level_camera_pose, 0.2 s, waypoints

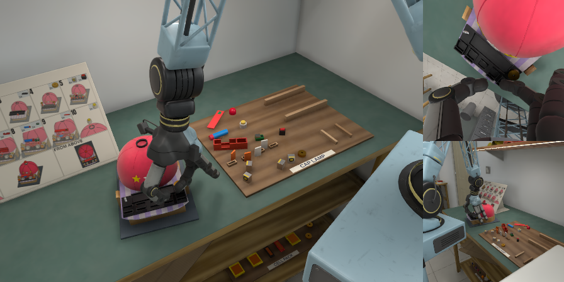R -128 575 505, -15 97 -18, 61 23 76, 21, tips 0 -23 158, 30 122 159, 0 22 162, -30 122 159. Camera 656, -4 64 77, 100 6 0
R468644376485597482561523576021t500500500i500500500m500500500r500500500

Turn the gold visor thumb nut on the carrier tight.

R471644380485597482561524576021i500503497m500499499r500503498
